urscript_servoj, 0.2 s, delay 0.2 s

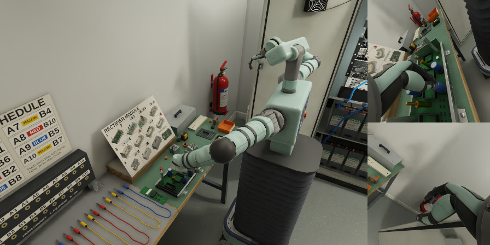R joints 134 134 -100 137 -121 102 -172, 294 -409 371, 0 0 -100, 98 -18 0, 39, tips 13 14 105, 20 64 106, 5 65 105. L joints 61 97 -97 103 154 -35 -76, 361 407 62, -1 3 -100, -49 87 3, 0, tips 13 -37 105, 20 -43 105, 5 -41 105. Torso joints 323. Base. Camera -119 1124 995, 45 -69 -57, -85 -53 -4
servoj([2.3307, 2.3304, -1.7369, 2.3953, -2.1075, 1.7815, -2.9990]) # right
rq_move(133) # right
set_thumb([0.013, 0.014, 0.105]) # right
set_index([0.020, 0.064, 0.106]) # right
set_middle([0.005, 0.065, 0.105]) # right
servoj([1.0668, 1.6896, -1.6962, 1.7942, 2.6921, -0.6192, -1.3221]) # left
rq_move(255) # left
set_thumb([0.013, -0.037, 0.105]) # left
set_index([0.020, -0.043, 0.105]) # left
set_middle([0.005, -0.041, 0.105]) # left
set_torso([0.323])
set_base([0.000, 0.000, 0.0000])

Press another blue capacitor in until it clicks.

servoj([2.3325, 2.3157, -1.7369, 2.3942, -2.1084, 1.7840, -2.9880]) # right
set_thumb([0.013, 0.013, 0.105]) # right
set_middle([0.005, 0.064, 0.105]) # right
servoj([1.0340, 1.6571, -1.6917, 1.7633, 2.7127, -0.6042, -1.3634]) # left
rq_move(254) # left
set_thumb([0.014, -0.046, 0.101]) # left
set_index([0.018, -0.039, 0.103]) # left
set_middle([0.005, -0.037, 0.103]) # left
set_torso([0.322])
set_base([0.000, 0.000, -0.0001])
